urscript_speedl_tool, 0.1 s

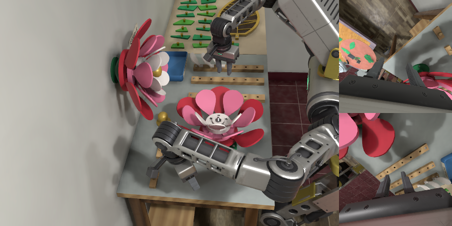R 129 892 1154, 7 99 10, -86 1 51, 30. L -25 874 639, 23 97 8, -36 0 93, 60. Base. Camera 1086, -7 69 72, 100 10 0

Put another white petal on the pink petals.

speedl(in_tool([-0.208, 0.151, 0.104, 0.17, -0.03, 1.15]), a=5) # right
rq_move(185) # right
speedl(in_tool([0.000, 0.000, 0.000, 0.00, 0.00, 0.00]), a=5) # left
rq_move(116) # left
set_base([0.000, 0.000, 0.00])
